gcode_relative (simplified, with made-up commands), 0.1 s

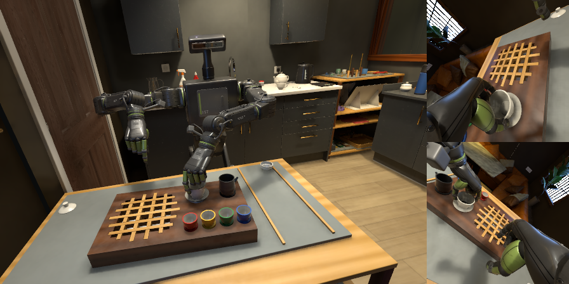R 424 -338 196, -1 1 -100, 100 1 -1, 38, tips 15 10 125, 15 83 126, 7 44 74, -10 40 66, -21 39 60. L 565 -168 113, 1 -1 -100, -66 75 -1, 38, tips 15 -12 124, 15 -84 125, 6 -45 63, -10 -43 56, -22 -41 51. Base. Camera 1191 -202 536, -91 15 -39, 20 98 -7

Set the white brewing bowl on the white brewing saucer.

T1 G91 G1 X-0.3 Y-7.7 Z-0.4 A0.0 B0.1 C-1.0 S36.0
T1 M100 (thumb) 0.0 1.8 0.0
T1 M100 (index) 0.0 -2.5 0.1
T2 G91 G1 X-0.5 Y0.3 Z1.0 A0.0 B0.0 C0.0 S22.8
T2 M100 (thumb) -0.3 1.0 0.4
